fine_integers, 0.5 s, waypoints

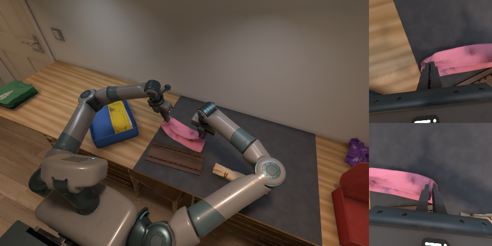R 629 -194 976, 25 8 -96, -11 -99 -11, 11. L 656 35 975, 22 -15 -96, -17 -98 12, 3. Base. Camera -41 -351 1820, 63 25 -74, 40 -92 3
62854,-19441,97584,-30131,1836,-3757,1103,65607,3472,97451,29748,-2330,3568,310,0,0,0

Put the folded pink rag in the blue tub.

62360,-19653,91966,-30126,1834,-3760,549,65196,3453,91898,29734,-2322,3560,572,3,-4,-3
